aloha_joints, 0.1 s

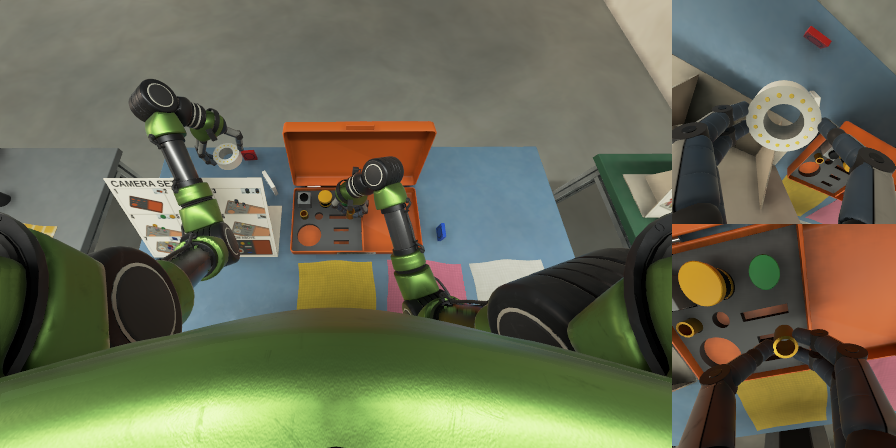R joints -19 -2 116 35 -95 123, 419 -44 116, -1 -3 -100, -10 -99 3, 18, tips 0 -18 145, 12 18 147, -12 16 146. L joints 21 23 98 43 -109 115, 575 339 203, 0 0 -100, 47 -88 0, 72, tips 0 45 145, 12 -44 146, -12 -44 146. Torso joints 724. Base. Head 0 69. Camera 90 1 854, 36 0 -93, 0 -100 0
[0.375, 0.397, 1.711, 0.746, -1.903, 2.013, 0.57, 0.000, 0.045, 0.145, 0.012, -0.044, 0.146, -0.012, -0.044, 0.146, -0.324, -0.041, 2.024, 0.609, -1.660, 2.152, 0.14, 0.000, -0.018, 0.145, 0.012, 0.018, 0.147, -0.012, 0.016, 0.146, 0.724, 0.000, 0.000, 0.000, 0.000, 1.199]

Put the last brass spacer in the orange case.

[0.376, 0.396, 1.712, 0.747, -1.903, 2.014, 0.45, 0.000, 0.027, 0.143, 0.012, -0.029, 0.145, -0.012, -0.029, 0.145, -0.478, 0.074, 1.888, 0.572, -1.606, 2.217, 0.02, 0.000, -0.008, 0.142, 0.012, 0.009, 0.144, -0.012, 0.007, 0.143, 0.724, 0.000, 0.000, 0.000, 0.000, 1.197]
